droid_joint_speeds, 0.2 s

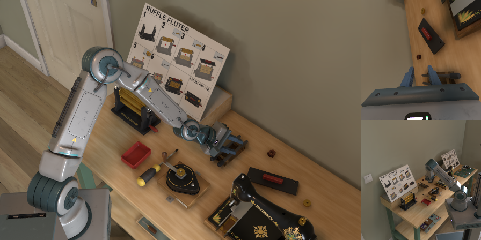R joints 26 48 -43 116 0 -21 -70, 306 -568 115, 9 -80 -60, -38 53 -76, 36. Torso joints 563. Base. Camera -594 -313 1305, 66 -4 -75, -6 -100 0

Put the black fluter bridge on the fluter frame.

[-0.06, 0.28, -0.24, -0.25, -0.20, 0.35, -0.30, 0.68, 0.000, 0.000, 0.000, 0.00]
